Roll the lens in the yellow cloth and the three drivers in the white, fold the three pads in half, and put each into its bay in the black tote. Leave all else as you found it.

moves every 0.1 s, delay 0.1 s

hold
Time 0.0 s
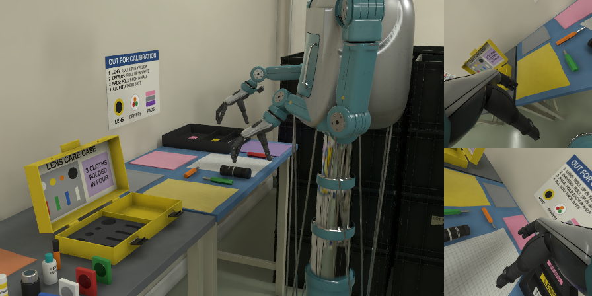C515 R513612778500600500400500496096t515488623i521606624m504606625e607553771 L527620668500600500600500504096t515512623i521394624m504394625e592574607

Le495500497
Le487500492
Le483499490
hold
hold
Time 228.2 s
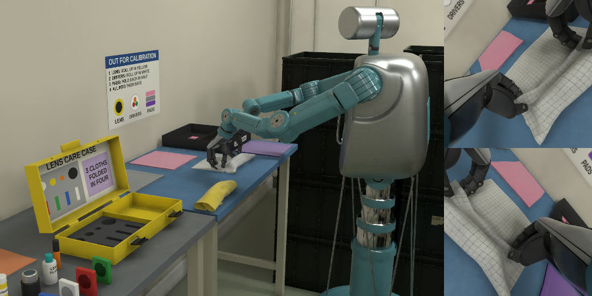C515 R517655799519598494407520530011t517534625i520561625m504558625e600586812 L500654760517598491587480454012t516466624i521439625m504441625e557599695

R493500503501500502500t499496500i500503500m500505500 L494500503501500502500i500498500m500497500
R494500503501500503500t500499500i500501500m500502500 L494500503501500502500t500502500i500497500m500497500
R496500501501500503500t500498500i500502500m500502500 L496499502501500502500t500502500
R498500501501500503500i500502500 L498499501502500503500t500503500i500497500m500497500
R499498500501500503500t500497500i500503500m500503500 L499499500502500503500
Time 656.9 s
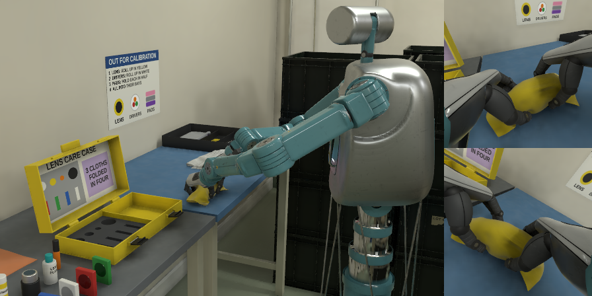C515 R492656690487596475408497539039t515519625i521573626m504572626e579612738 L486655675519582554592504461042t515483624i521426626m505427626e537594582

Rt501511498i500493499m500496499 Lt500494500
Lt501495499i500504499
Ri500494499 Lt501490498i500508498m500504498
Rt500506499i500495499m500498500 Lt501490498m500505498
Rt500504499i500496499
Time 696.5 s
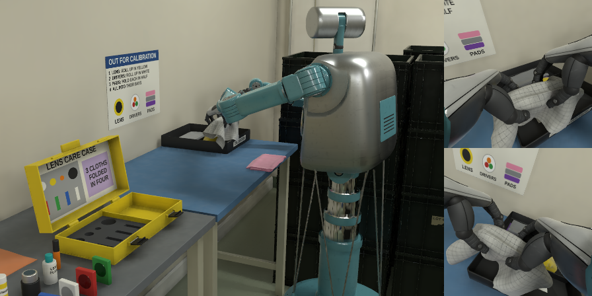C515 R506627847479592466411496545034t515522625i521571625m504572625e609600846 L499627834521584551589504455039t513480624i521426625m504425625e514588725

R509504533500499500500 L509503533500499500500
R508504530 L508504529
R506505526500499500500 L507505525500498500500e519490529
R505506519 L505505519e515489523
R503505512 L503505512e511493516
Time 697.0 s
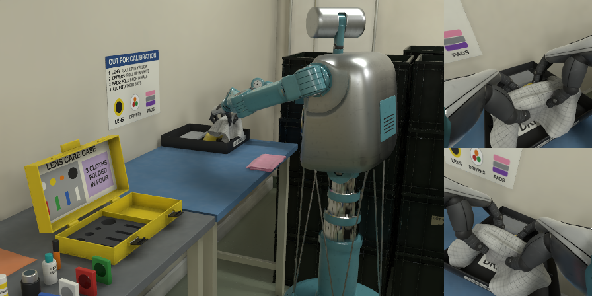C515 R510629864480591465410496543034t515522625i521571625m504572625e611596850 L504629850521583551590504457039t513480624i521426625m504425625e524586742

R502507506 L501507506e507497509
R500509503 L500509503e505499506
R500512502 L500512501e504500505
R500514501 L500513501
R500515501 L500514500
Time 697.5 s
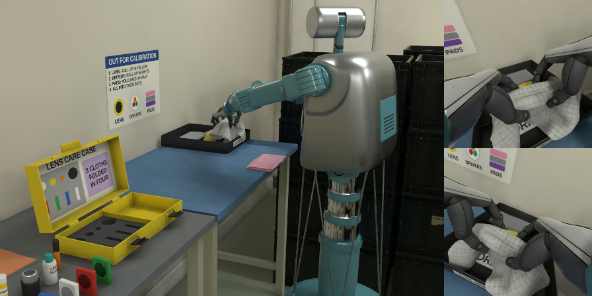C515 R511634868480591465409496542034t515522625i521571625m504572625e610596849 L505634854520583551591504458039t513480624i521426625m504425625e529584748

R501515501 L500515500
R501514500 L500514500
R500512500 L500511500
R501509500 L500509500
R501507500 L501507500
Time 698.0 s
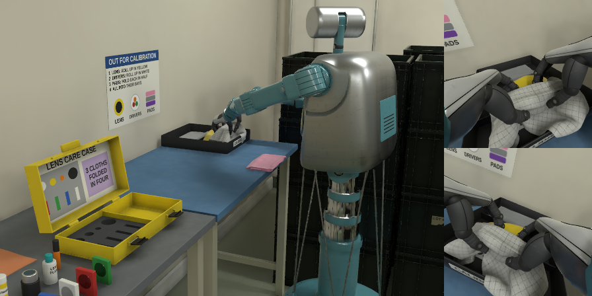C515 R511642868480592465409496542034t515522625i521571625m504572625e610598847 L505642854520583551591504458039t513480624i521426625m504425625e533586750

R502506499 L502506499
R503506499 L503506499
R504506499 L503505499
R504505498 L504505498
R504504498 L504505498
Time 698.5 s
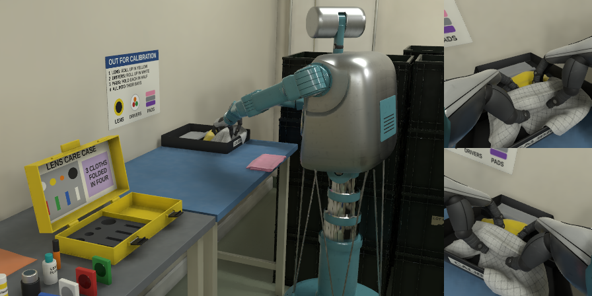C515 R512645868480592465410496542034t515522625i521571625m504572625e611600847 L506645854520583551591504458039t513480624i521426625m504425625e534588750

R503504498 L503504498
R503505499 L503504499
R502504499 L502504499
R501502500
hold
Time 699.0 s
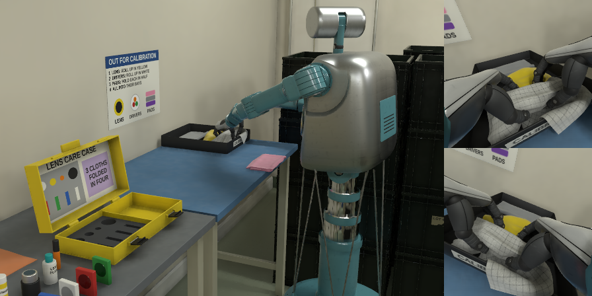C515 R514648867480592465410496542034t515522625i521571625m504572625e612602847 L507648853520583551591504458039t513480624i521426625m504425625e534590749

R500500500500500499500
hold
hold
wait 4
R501502500 L501502500
R502504500 L501504499
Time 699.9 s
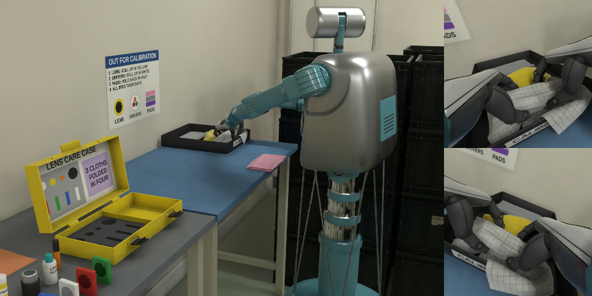C515 R514648867480592465409497542034t515522625i521571625m504572625e612602846 L508648853520583551591504458039t513480624i521426625m504425625e534590749

R502505499 L501505499
R501504499 L501505499
R501505500 L501506499
R500505500 L500507499
R500504500
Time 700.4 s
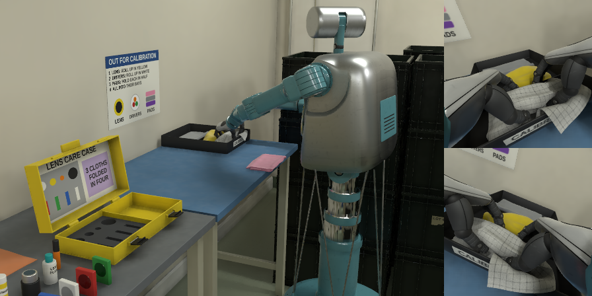C515 R515650867480592465409497542034t515522625i521571625m504572625e613603846 L508649853520583552591505458039t513480624i521426625m505425625e535591749

R500504499 L500507499
hold
hold
hold
hold
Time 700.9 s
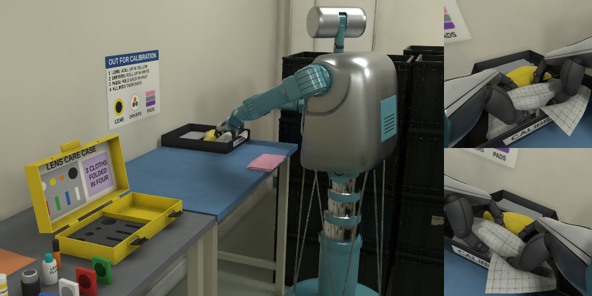C515 R515651867480592465409497542034t515523624i521571625m504572625e612602846 L508650853519583552591506458038t513480624i521428625m505426625e535591749

hold
hold
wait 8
R501501500 L500504499
R500499500 L499502500
R500495500 L499498500t503480496i500510498m499506499
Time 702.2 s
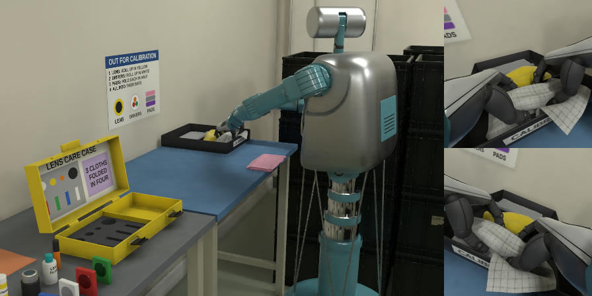C515 R515650867481592465409497542034t515523624i521571625m504572625e612603846 L508650853519583552591506458038t513480624i521428625m505426625e535591749

R499491500 L499494500
R498489501 L498491500t503483497i500508499m500505499
R498488501 L498489500t503488498i500505499m500504499
R498487501m500492498 L498488500t503491499i500503500
R498486501 L498487501
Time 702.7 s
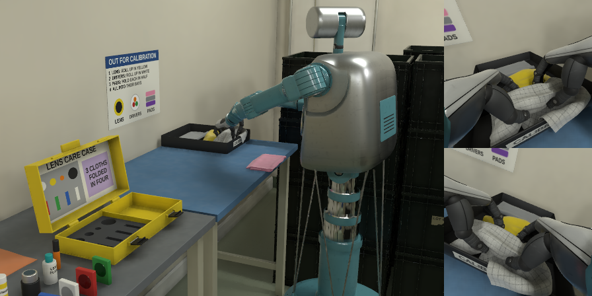C515 R514646867481592465409497542034t515523624i521571625m504572625e612601847 L507646853520583552591504458038t513480624i521428625m504424626e533590748

R497485502 L497486502e494490500
R496485502 L496485502
R495484502500500501500 L495484502
R495484502 L495484502
R495485502 L495485502
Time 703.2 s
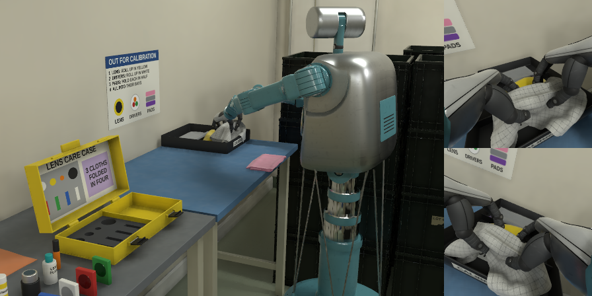C515 R512638868480592465409496542034t515523624i521571625m504572625e611599848 L505638854520583552591504458038t514480625i521428625m504424626e530586748

R494486502 L495486502
R494487502 L494488502
R494487502 L494488503
R493488503 L494488503
R493488503 L493488503
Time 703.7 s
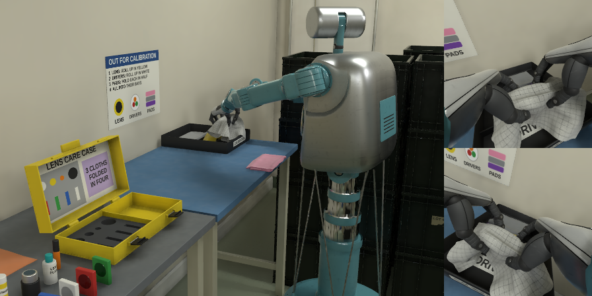C515 R509631869480592465409496542034t515523624i521571625m504572625e608594849 L502630856520583552591504458038t514480625i521428625m504424626e529582749

R493488503500499500500 L493488503500499500500
R493488503 L493489503
R493490503 L494490502
R494492502 L494492502500499500500
R495493502 L495494502t502490498i500504499
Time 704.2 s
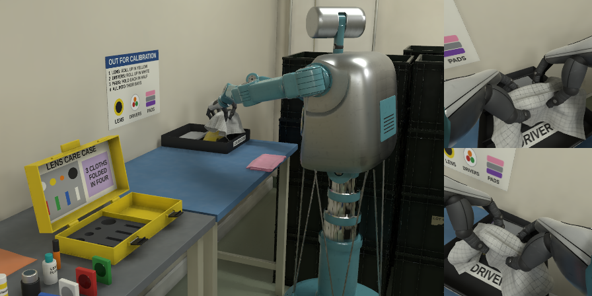C515 R505625871481592465409497541034t515523624i521571625m504572625e602589848 L499625857520583552591504459038t514479625i521428625m504424626e530578751

R496495502500499500500 L497495502t502489498i499505499m500505499
Lt502488498m500506499
Lt502489498m500505499
Lt501491499i500503500
hold
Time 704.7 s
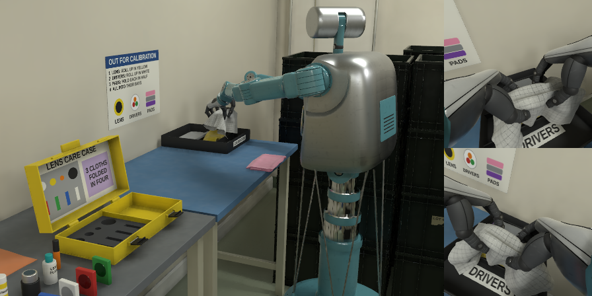C515 R504623871481592465409497540034t515523624i521571625m504572625e599586848 L497623858520583552591504459038t514479625i521429625m504424626e532577753

hold
Lt502490498i500504499
Lt502488498i500505499m500506499
Lt502487498i500506499
Lt502486497
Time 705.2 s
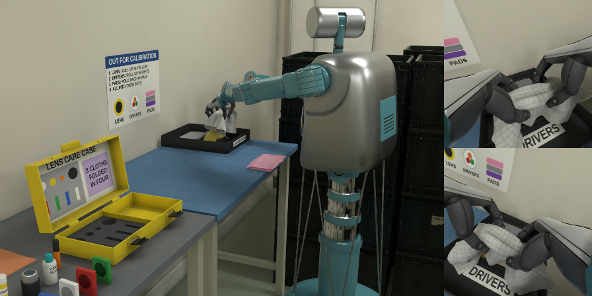C515 R504623871481592465409497541034t515523624i521571625m504572625e600586848 L497623858520583552591504459038t514479625i521429625m504424626e532577753

Lt502485497i500507498m500507498
Lt502489498i500505499m500506498
Lt502491498i500503499
hold
Lt502489498i500504499
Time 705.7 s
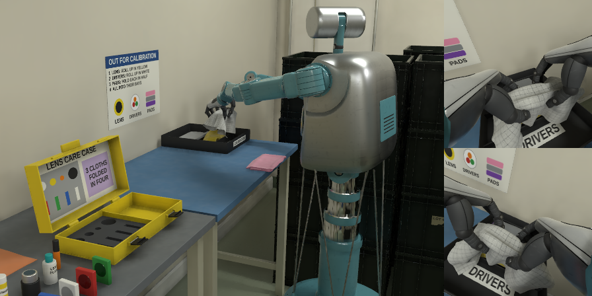C515 R504623871481592465409497540034t515523624i521571625m504572625e600586848 L497623858520583552591504459038t514480625i521430625m504424626e532577753

Lt502488498
Lt502487498i499505499m500506499
Lt502485497i499506499
Li500507499m500507498
Lt502484497
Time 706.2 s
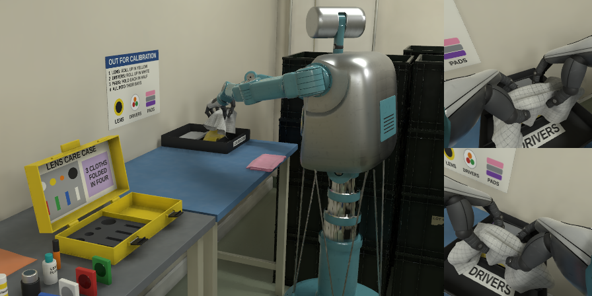C515 R504623871481592465409497540034t515523624i521571625m504572625e600586848 L498623858520583552591504459037t514479624i521430625m504424626e532577753

Lt502487498i500506499
Lt502491499i500502500m500505499
Lt502490499i499502500m500506499
Lt502488498i499503499
Lt502487498i500504499
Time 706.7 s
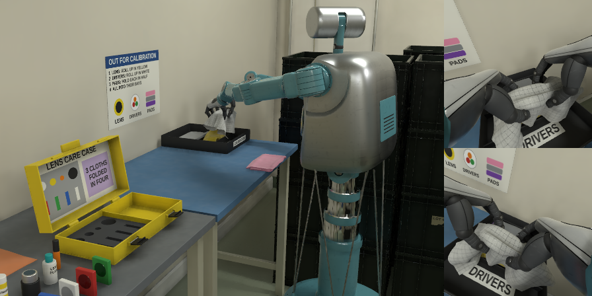C515 R504623871481592465409497541033t515523624i521571625m504571625e600586848 L498623858520583552591504459037t514479625i521431625m504424626e532577753

Lt502486497i500505499m501508498
Lt502485497i500506499
Lt502484497
Lt502483496i500507498
Lt502482496m500509498
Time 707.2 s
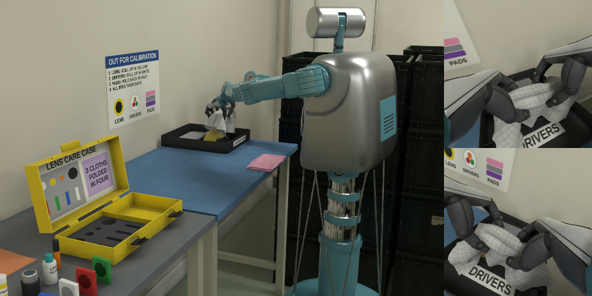C515 R504623871481592465409497541033t515523624i521571625m504571625e600586848 L497623858520583552591504459036t514478625i521432625m504424626e532577753

Lt503481495i499507498m500510497
Lt502486497m500507498
Ri499490497m500496499 Lt501493498i500505499m500504499
Lt501495499i500505499
Rt501513496m500495499 Lt501494498i500506499m500503500
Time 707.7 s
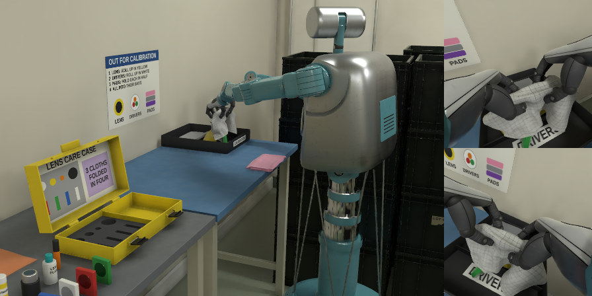C515 R504623871481592465409497541020t516532623i521566624m504567624e600586848 L497623858520583552591504459011t516462621i521438623m504434623e532577753

Ri500489498 Lt501493498i500506499m500503500
Rt501514496 Lt501493498i500506499m500504500
Rm501495499 Lt500494499i500505499
Rt501515496i500488497m501494499 Lm500503500
Rt501516495m500493498 Lt500498500
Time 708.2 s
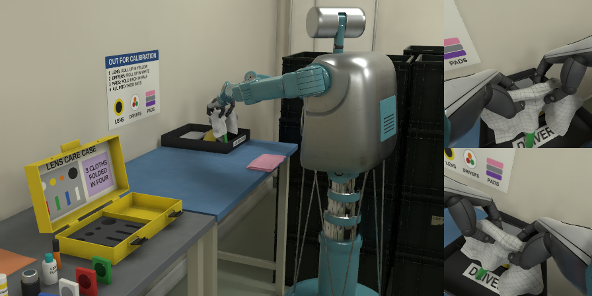C515 R504623871481592465409497541015t516534623i521561624m504567625e600586848 L497623858520583552591504459001t516457620i521442623m504439623e532577753

Rt500511497i499494498m500493498 Lt500503502i500501501m500500501
Rt500509498i499496499 Lt499511504i500496502m500497502
Lt500509503
Rt500508498 Lt500505502i500498501m500499501
Ri500497499
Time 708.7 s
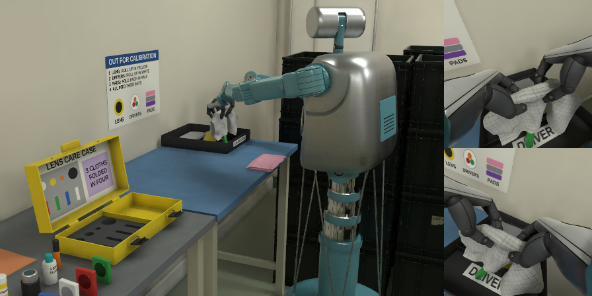C515 R504623871481592465409497541014t516534623i521559624m504567625e600586848 L498623858520583552591504459013t515466624i521438625m504437625e532577753

Rt500506498i500498499
Rt500505499i500499500m500494499 Li500502500m500501500
Rt499504499 Lt500499500
Rt499503499i500500501m500495499 Lm500501500
Rt499503499 Lt500498499i500502499
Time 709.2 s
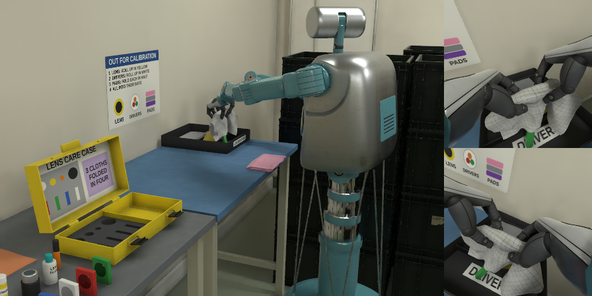C515 R504623871481592465409497541015t516533624i521559624m503566626e600586848 L497623858520583552591504459013t515467625i521438626m504438625e532577753

Rt499502500i500501500 Lm500501500
Rt499502500
Rt499501500i500501500m501496499
Ri500501500
hold
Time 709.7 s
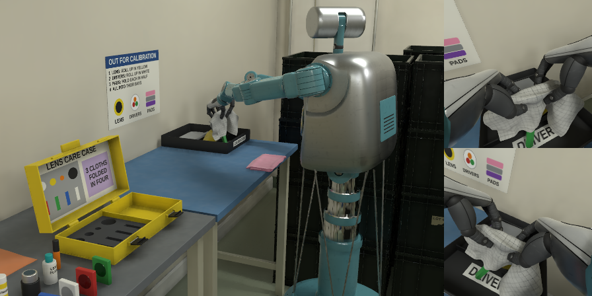C515 R504623871481592465409497541017t516531624i521560625m504565626e600586848 L497623858520583552591504459012t515466624i521439626m504439625e532577753

Rt499501499i500501500m500497499
hold
Rt499501500
Rt500504499
Rt500506499i500498500m500497499
